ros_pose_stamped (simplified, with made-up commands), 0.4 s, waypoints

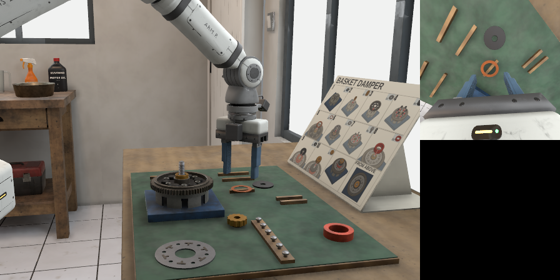R 611 345 886, -1 -1 -100, 82 -57 0, 62. Base. Camera 522 -593 1155, 2 98 -21, 100 -2 0
pose: {position: {x: 0.6115, y: 0.3454, z: 0.8865}, orientation: {x: 0.887, y: 0.462, z: -0.006, w: 0.003}}
gripper: {position: 0.0620}
base: {forward: 0.0000, left: 0.0000, turn_left: 0.000}

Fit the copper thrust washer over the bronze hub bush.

pose: {position: {x: 0.6157, y: 0.3498, z: 0.8678}, orientation: {x: 0.886, y: 0.463, z: -0.002, w: 0.002}}
base: {forward: 0.0002, left: 0.0000, turn_left: 0.000}
